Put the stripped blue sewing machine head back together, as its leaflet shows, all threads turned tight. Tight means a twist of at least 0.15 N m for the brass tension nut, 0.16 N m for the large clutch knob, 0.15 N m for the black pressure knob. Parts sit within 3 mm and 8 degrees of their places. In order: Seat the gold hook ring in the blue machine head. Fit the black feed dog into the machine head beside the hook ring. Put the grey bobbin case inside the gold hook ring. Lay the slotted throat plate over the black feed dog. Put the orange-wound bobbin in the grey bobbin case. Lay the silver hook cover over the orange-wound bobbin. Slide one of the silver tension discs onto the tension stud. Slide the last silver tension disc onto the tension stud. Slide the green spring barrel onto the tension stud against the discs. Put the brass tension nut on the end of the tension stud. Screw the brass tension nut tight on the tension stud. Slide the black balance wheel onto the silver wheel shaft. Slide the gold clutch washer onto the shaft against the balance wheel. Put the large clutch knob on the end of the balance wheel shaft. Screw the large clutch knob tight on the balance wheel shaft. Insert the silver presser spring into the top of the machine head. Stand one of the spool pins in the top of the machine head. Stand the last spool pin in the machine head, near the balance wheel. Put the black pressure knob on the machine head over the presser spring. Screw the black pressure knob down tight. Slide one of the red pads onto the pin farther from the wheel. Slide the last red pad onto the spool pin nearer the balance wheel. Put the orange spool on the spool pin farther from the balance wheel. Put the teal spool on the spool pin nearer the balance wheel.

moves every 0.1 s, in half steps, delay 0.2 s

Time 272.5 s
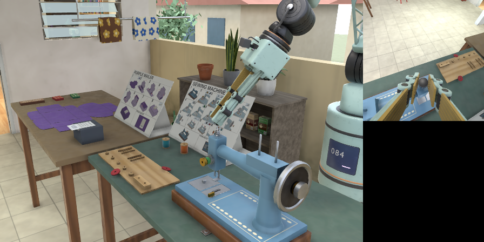C518 R523573484441581495492500600026e623405527

hold
hold
R498502501
R498504501501500502500
R497512499
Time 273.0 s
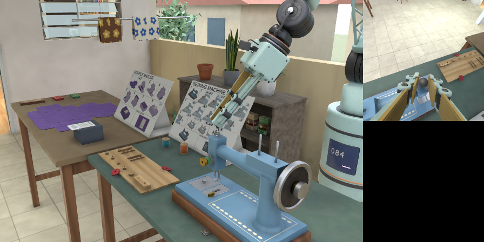C518 R523574484441581495492500600026e621405526

R499514498
R500510500
hold
hold
R500504500500510500500
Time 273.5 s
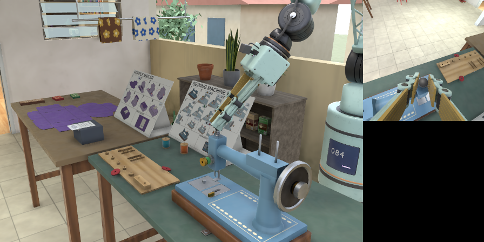C518 R523576484440580495492500600026e620407525

R497504499500520500500
R497504499500532500500
R497502499497538503500
R497502499496544506500
R497502499496548506500
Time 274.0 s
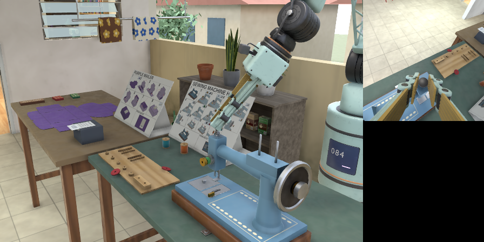C518 R523576484442581508511498599026e620408520

R496502499496554506500
R496502499496564506500
R494502500496572508500
R496502499497574510500
R496502501498574511500
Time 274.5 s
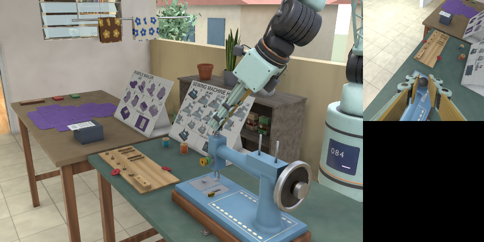C518 R523576483456582538561497579026e614415507

R496502501499574511500
R496502501499576509500
R496502501499576509500
R496502501499576511500
R496502501501576510500
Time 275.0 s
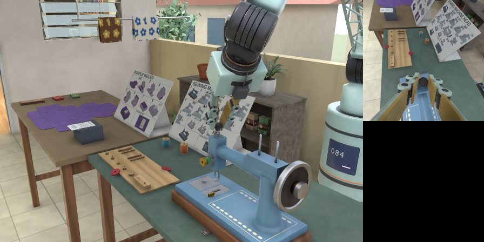C518 R522576483493580559598496518026e597431495

R496502501501576508500
R496502501500576506500
R497502503501576508500
R497502503503576508500
R497502503502578506500
